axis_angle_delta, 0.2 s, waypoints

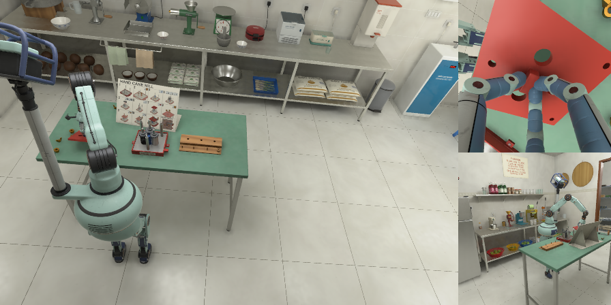R 378 241 91, -34 2 -94, 94 -5 -34, 6, tips 0 -20 145, 5 4 145, -5 4 146. Base. Camera -977 -458 1437, 68 -11 -73, -3 -99 11

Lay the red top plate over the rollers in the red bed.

position: 0.2 -2.3 3.0; rotation: -0.13 -0.99 0.00 3.1; gripper: 1.5; thumb: 0.0 2.0 -1.1; index: -2.5 -1.6 -2.2; middle: 2.5 -1.6 -2.2
base: 0.0 0.0 0.0
